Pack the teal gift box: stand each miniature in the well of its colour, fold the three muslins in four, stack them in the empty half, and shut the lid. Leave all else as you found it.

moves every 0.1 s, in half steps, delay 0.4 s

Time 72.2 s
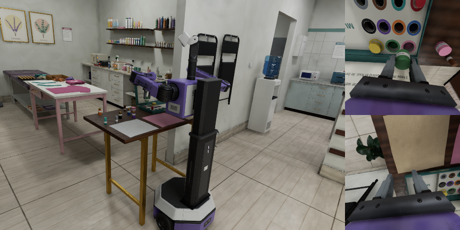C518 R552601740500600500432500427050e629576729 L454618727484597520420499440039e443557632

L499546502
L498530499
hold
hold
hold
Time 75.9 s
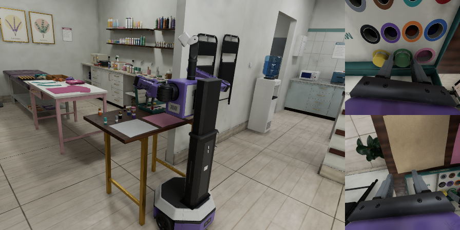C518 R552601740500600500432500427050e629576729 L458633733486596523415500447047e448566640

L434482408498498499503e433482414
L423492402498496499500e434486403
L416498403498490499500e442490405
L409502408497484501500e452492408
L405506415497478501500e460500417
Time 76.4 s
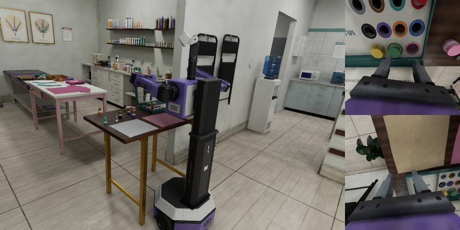C518 R552601740500600500432500427050e629576729 L453622725486596523415500447060e443559633

L409514424497476501500e468506428
L420520437498478499500
L445528459
L469532477
L489526492
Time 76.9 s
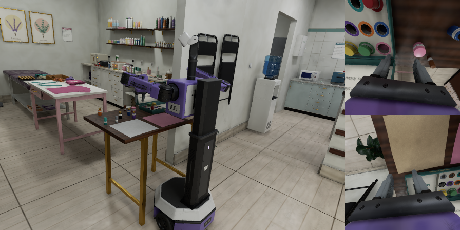C518 R552601740500600500432500427050e629576729 L435622706484596521421500439060e431557614

hold
hold
hold
hold
L500512500
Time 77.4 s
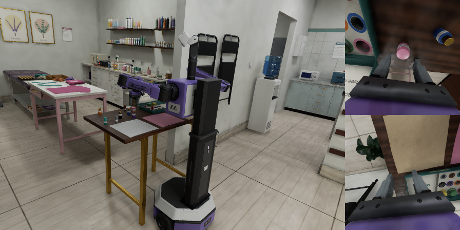C518 R552601740500600500432500427050e629576729 L426627699483597519426500433060e428560606

L500524500
L500536500
L500538500
L500536500e498522504
L501532498
L500522500
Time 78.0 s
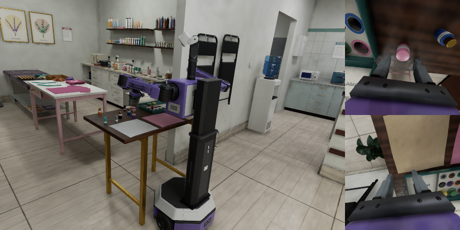C518 R552601740500600500432500427050e629576729 L426629699483597519426500433060e428560606

hold
hold
L500500500499500502495
hold
hold
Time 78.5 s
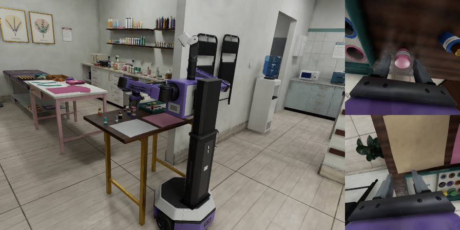C518 R552601740500600500432500427050e629576729 L426636699483597519426500433060e427564607

L500500500500500500495
hold
L501500498500500500495
hold
L501500498500500500495
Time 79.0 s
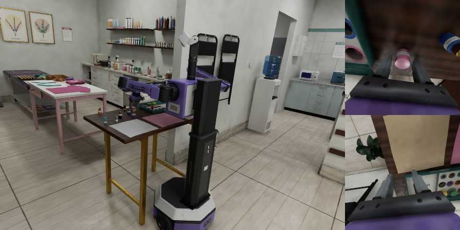C518 R552601740500600500432500427050e629576729 L426636699482597519426499433050e427564607

hold
L500500500500500500495
hold
L500500500500500500495
hold
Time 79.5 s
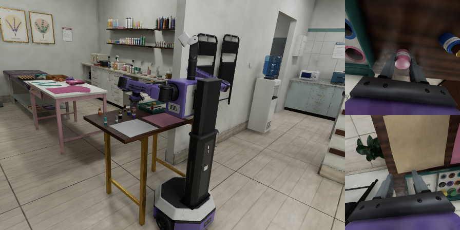C518 R552601740500600500432500427050e629576729 L426636699482597519426499433040e427564607

hold
L500486500500498500505
L500470500
L500444500
L505426503e503470495
L527426517
L554442536
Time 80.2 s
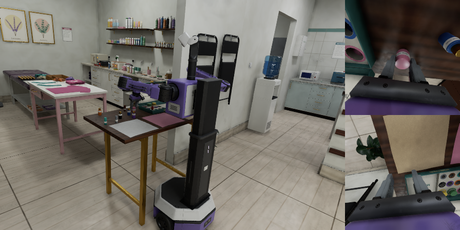C518 R552601740500600500432500427050e629576729 L426635699482597519426499433038e427564607

L577466555
L585486570e536490576
L583502583e543502584
L571510588503500499500e547514586
L554520577e543520576
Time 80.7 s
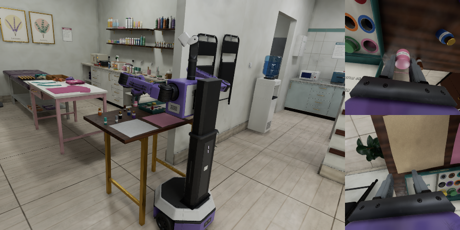C518 R552601740500600500432500427050e629576729 L431623702482597519426499432038e429558609

L539526562
L523534537
L510534519
L503526506
hold
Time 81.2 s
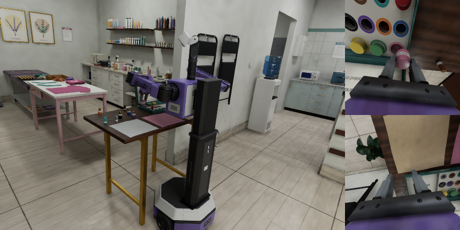C518 R552601740500600500432500427050e629576729 L446624718482597518426500432038e437558626

hold
hold
hold
hold
L501502498
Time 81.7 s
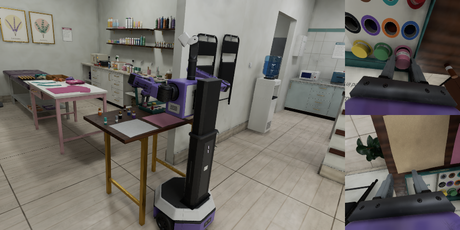C518 R552601740500600500432500427050e629576729 L448629722482597519426500432038e441561631

L501506498
L501510498
L501512498
L500514500
L500516500
L500516500
L500514500
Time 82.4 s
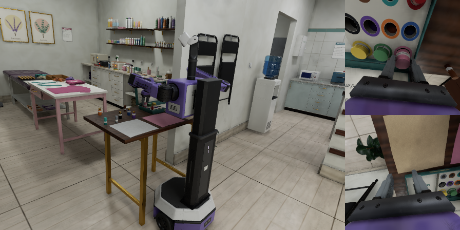C518 R552601740500600500432500427050e629576729 L448630722482597519426500432038e440561631

L500514500
hold
hold
hold
hold
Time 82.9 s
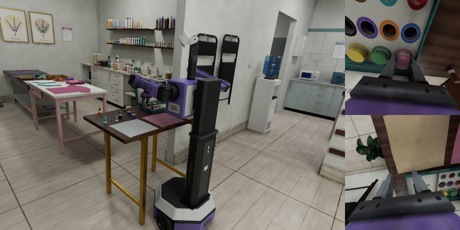C518 R552601740500600500432500427050e629576729 L448633722482597519426500432038e441562631

L501500498500500500510
L501500498500500500508
hold
hold
hold
hold
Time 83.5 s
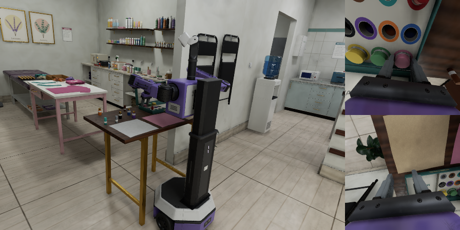C518 R552601740500600500432500427050e629576729 L448634722482597519426500432048e441563631

L498486499e497498496
L498470499e497492494
L498446499e497478489
L498434492500500500497e494472486
L488438464
L479454434500500500497
L467472405
L459486390e446484394
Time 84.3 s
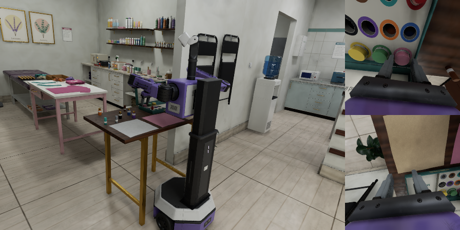C518 R552601740500600500432500427050e629576729 L448630722482597519426500432046e440562630

L451494383e450490387
L445498382498498499500e456498383
L440500384498496499500e465500384
L437502385498494499500e472508383
L436502386e479512382
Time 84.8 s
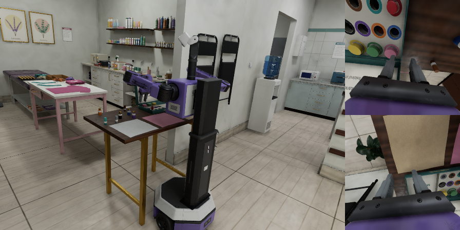C518 R552601740500600500432500427050e629576729 L444621709482596520426500433040e433555617

L433502387498496499500e487512380
L433504387498496499500e495516382
L433504387498494499500e502522381
L432504389e510526385
L432502389498494499500e517528389
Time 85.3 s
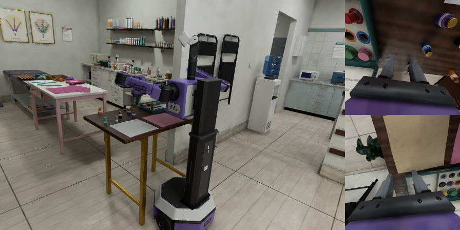C518 R552601740500600500432500427050e629576729 L432621685482596520428501431040e426556593

L435504393
L442504401497496501500
L455506424497496501500
L469508447
L483508473
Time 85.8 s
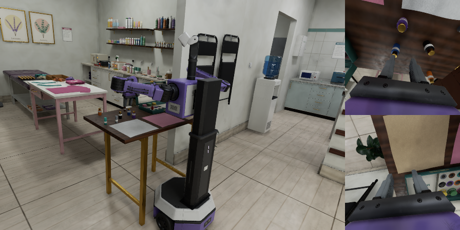C518 R552601740500600500432500427050e629576729 L418621663482596519430501429040e426560569

hold
hold
hold
hold
L501512498
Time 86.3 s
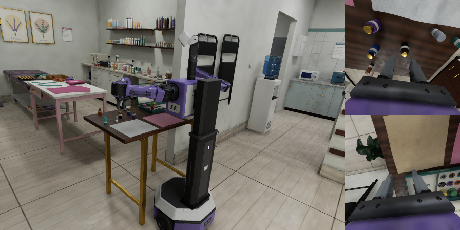C518 R552601740500600500432500427050e629576729 L409622648481597518432500427040e430564555

L501524498
L501536498502500501500
L501540498
L500538500
L500534500
hold
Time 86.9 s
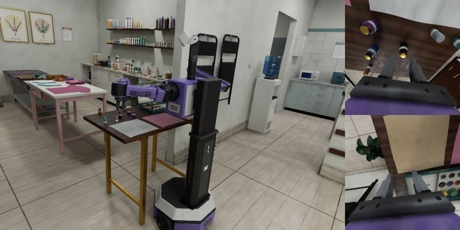C518 R552601740500600500432500427050e629576729 L409624647481597517432500427040e430564555

L501512498
hold
L500500500500500500495
L500500500
L500500500500500500495
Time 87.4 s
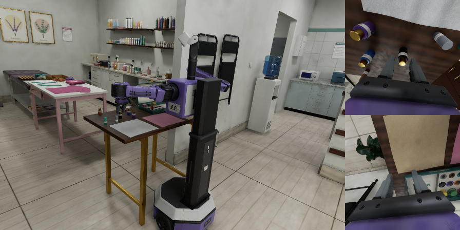C518 R552601740500600500432500427050e629576729 L409632647481596518432500427040e430566555

L500500500
L500500500500500500495
hold
L500500500500500500495
hold
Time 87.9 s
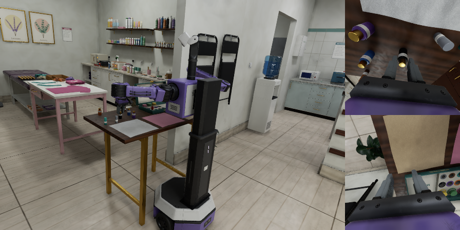C518 R552601740500600500432500427050e629576729 L409632647481596518432500427030e430566555

L500502500500500500495
hold
L500502500500500500495
hold
hold
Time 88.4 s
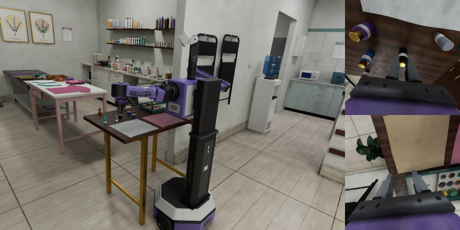C518 R552601740500600500432500427050e629576729 L409632647481596518432500427020e430566555

hold
L500488500
L500472500
L500442500
L502418501
L507402508e501482503
L518404521498502499500
L540430549498504499500
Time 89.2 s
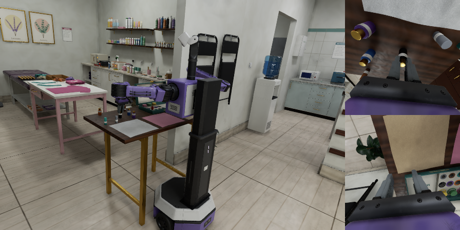C518 R552601740500600500432500427050e629576729 L409629647481596518432500427017e430566554

L560462575498508499500
L575488593500510500500
L582500601500512500500e479470595
L585502600502512501500
L585504600500512500500
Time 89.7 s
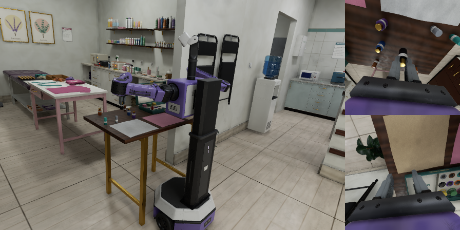C518 R552601740500600500432500427050e629576729 L413612651481597518431500428017e430561556

L583504599503512499500
L585504600501512498500e502482610
L585502600501512498500e508488611
L585502600500512500500e515492612
L583502599502512501500
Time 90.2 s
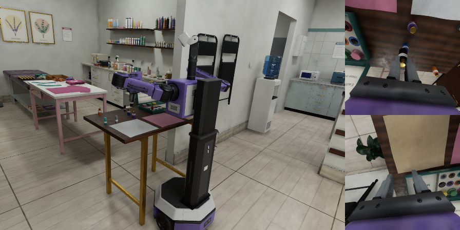C518 R552601740500600500432500427050e629576729 L429612672482597519425499433017e426554576

L585502600502512501500
L585502600503512499500e537494608
L584502602501512498500e544500608
L582502601501512498500e550508606
L582502601500512500500e558510604
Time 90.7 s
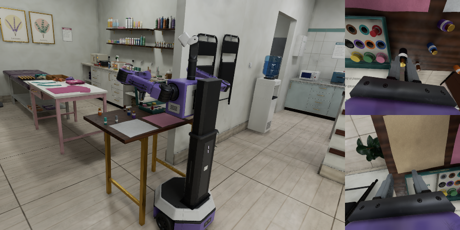C518 R552601740500600500432500427050e629576729 L446612692484597520420499440017e428550600

L585502600502512501500e563516599
L583502599502512501500
L581504598503512499500
L575504593503510499500e577520580
L562516574503508499500e565526564
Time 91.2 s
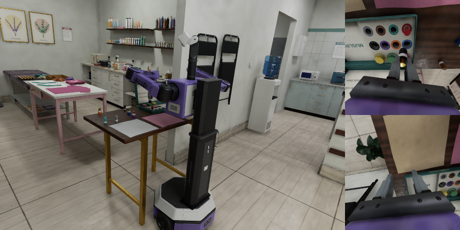C518 R552601740500600500432500427050e629576729 L464613713486597521415499447017e438550622

L544528553502506501500e548532546
L524542531
L509550514
L500550504
L500544500
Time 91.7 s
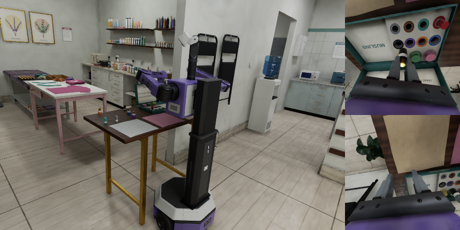C518 R552601740500600500432500427050e629576729 L479614731488597522412500453017e453554641

L500530500
hold
hold
hold
hold
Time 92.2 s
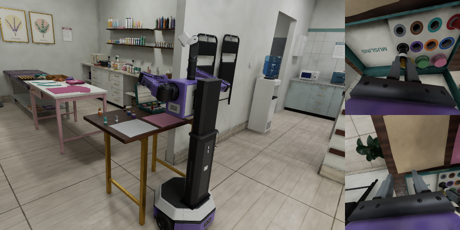C518 R552601740500600500432500427050e629576729 L481624734488597522411500454017e456559644

hold
L501500498
L503502499
L503506499
L503510499
L501514498
L500514500
L498516499
